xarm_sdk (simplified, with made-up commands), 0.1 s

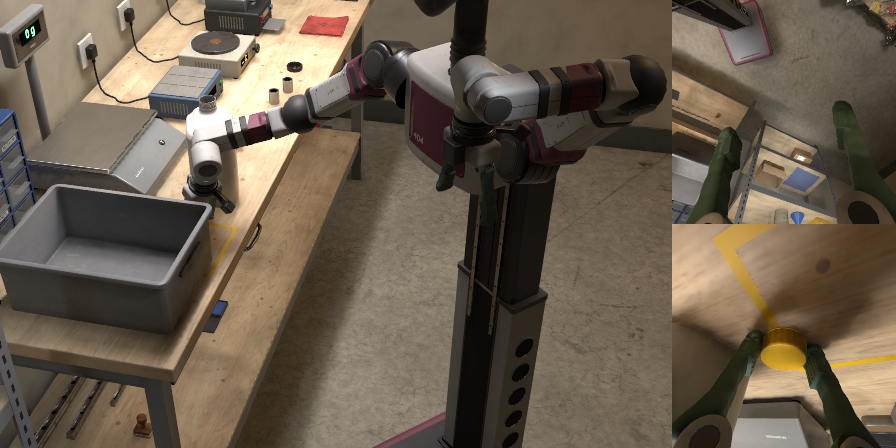R 410 -541 21, 4 -34 -94, 99 12 0, 46. L 271 287 501, 0 0 -100, 0 100 0, 100. Camera 1081 1220 1340, -42 -69 -59, -85 52 -1
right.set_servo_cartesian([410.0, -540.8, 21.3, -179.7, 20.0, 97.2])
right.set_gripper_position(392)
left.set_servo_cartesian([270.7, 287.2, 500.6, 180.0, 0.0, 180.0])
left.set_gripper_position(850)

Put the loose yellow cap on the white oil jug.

right.set_servo_cartesian([409.9, -541.2, 52.5, -179.8, 20.1, 97.2])
right.set_gripper_position(310)
left.set_servo_cartesian([270.6, 287.2, 500.6, 180.0, 0.0, 180.0])
